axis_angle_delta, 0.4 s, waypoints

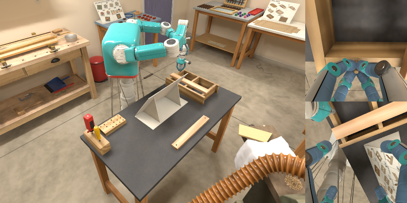R 446 -10 346, -1 0 -100, -36 -93 0, 92, tips 0 -53 123, 53 0 123, 0 53 123, -53 0 123. L 490 131 105, 0 1 -100, 3 -100 -1, 5, tips 0 9 123, 9 0 124, 0 -9 125, -10 0 124. Base. Camera 239 -1417 1033, 0 76 -65, 100 1 1

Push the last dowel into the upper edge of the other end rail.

right position: 0.0 0.0 0.1; rotation: 0.26 0.04 0.96 0.2; gripper: 9.2; thumb: 0.0 0.0 0.0; index: 0.1 0.0 0.0; middle: 0.0 0.0 0.0; ring: 0.0 0.0 0.0
left position: 0.0 -0.1 2.0; rotation: -0.96 -0.09 -0.26 0.1; gripper: 1.3; thumb: 0.0 0.3 0.0; index: 0.4 0.0 -0.1; middle: 0.0 -0.4 0.0; ring: -0.3 0.0 -0.1
base: 0.0 0.0 0.1
